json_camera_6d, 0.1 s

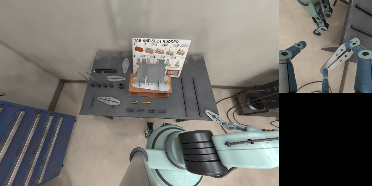R 617 263 641, -49 21 84, 24 -90 37, 115, tips 0 -65 147, 57 33 147, -57 32 147. Base. Camera 1500, 0 -37 -93
{"arm": {"position": [0.617, 0.263, 0.641], "rotation": [-0.836, -0.384, -0.392, 0.242, -0.899, 0.366], "gripper": 0.115, "thumb": [0.000, -0.065, 0.147], "index": [0.057, 0.033, 0.147], "middle": [-0.057, 0.032, 0.147]}, "base": [0.000, 0.000, 0.000]}

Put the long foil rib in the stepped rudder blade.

{"arm": {"position": [0.617, 0.258, 0.629], "rotation": [-0.836, -0.386, -0.391, 0.243, -0.898, 0.367], "gripper": 0.116, "thumb": [0.000, -0.065, 0.147], "index": [0.057, 0.032, 0.147], "middle": [-0.059, 0.032, 0.146]}, "base": [0.000, 0.000, 0.000]}
